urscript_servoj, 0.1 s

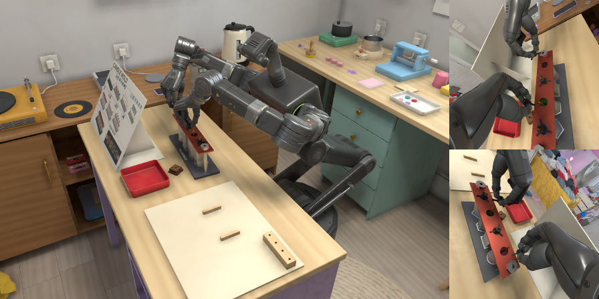R joints 139 44 -80 106 -82 80 -147, 529 -123 173, 0 0 -100, 83 56 0, 7, tips 14 36 124, 23 59 125, 6 58 125, -10 43 56, -22 41 51. L joints 138 35 -85 92 115 -70 -2, 547 32 171, 0 0 -100, -43 90 0, 8, tips 16 -34 124, 24 -56 125, 7 -58 125, -10 -43 56, -22 -42 51. Torso joints 70. Base. Camera 1010 1127 878, -40 -72 -57, -88 48 0
servoj([2.4211, 0.7624, -1.4002, 1.8517, -1.4368, 1.4033, -2.5697]) # right
rq_move(236) # right
set_thumb([0.014, 0.036, 0.124]) # right
set_index([0.023, 0.059, 0.125]) # right
set_middle([0.006, 0.058, 0.125]) # right
set_ring([-0.010, 0.043, 0.056]) # right
set_little([-0.022, 0.041, 0.051]) # right
servoj([2.4054, 0.6034, -1.4898, 1.6142, 2.0034, -1.2211, -0.0303]) # left
rq_move(235) # left
set_thumb([0.016, -0.034, 0.124]) # left
set_index([0.024, -0.056, 0.125]) # left
set_middle([0.007, -0.058, 0.125]) # left
set_ring([-0.010, -0.043, 0.056]) # left
set_little([-0.022, -0.042, 0.051]) # left
set_torso([0.070])
set_base([0.000, 0.000, 0.0000])

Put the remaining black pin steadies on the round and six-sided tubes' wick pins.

servoj([2.4204, 0.7578, -1.4012, 1.8578, -1.4404, 1.4009, -2.5592]) # right
rq_move(255) # right
set_thumb([0.014, 0.046, 0.121]) # right
set_index([0.022, 0.055, 0.124]) # right
set_middle([0.006, 0.053, 0.123]) # right
set_ring([-0.010, 0.042, 0.057]) # right
set_little([-0.021, 0.041, 0.051]) # right
servoj([2.4053, 0.6065, -1.4901, 1.6257, 2.0009, -1.2175, -0.0224]) # left
rq_move(255) # left
set_thumb([0.018, -0.041, 0.122]) # left
set_index([0.023, -0.051, 0.124]) # left
set_middle([0.006, -0.055, 0.124]) # left
set_ring([-0.010, -0.042, 0.056]) # left
set_little([-0.021, -0.041, 0.052]) # left
set_base([0.000, 0.000, -0.0002])
